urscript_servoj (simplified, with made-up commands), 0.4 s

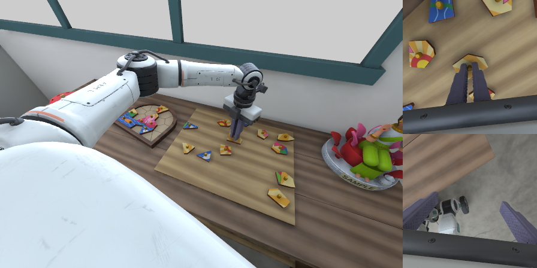R joints -3 106 14 126 -70 89 -116, 320 -365 184, 0 0 -100, -42 -91 0, 128. L joints 86 28 -94 73 -92 83 31, 559 176 33, 0 0 -100, -24 -97 0, 10. Torso joints 327. Base. Head 36 47. Camera 135 46 495, 55 40 -73, 58 -81 0
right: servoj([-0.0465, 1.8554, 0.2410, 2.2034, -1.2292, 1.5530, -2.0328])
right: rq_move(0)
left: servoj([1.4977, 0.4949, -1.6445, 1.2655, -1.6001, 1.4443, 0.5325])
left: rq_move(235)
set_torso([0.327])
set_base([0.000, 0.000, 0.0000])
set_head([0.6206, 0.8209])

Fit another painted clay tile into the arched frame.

right: servoj([-0.0441, 1.8537, 0.2397, 2.2042, -1.2300, 1.5545, -2.0325])
left: servoj([1.5129, 0.4988, -1.6380, 1.2744, -1.5927, 1.4612, 0.5361])
left: rq_move(242)
set_base([0.000, 0.000, -0.0002])
set_head([0.6191, 0.8211])
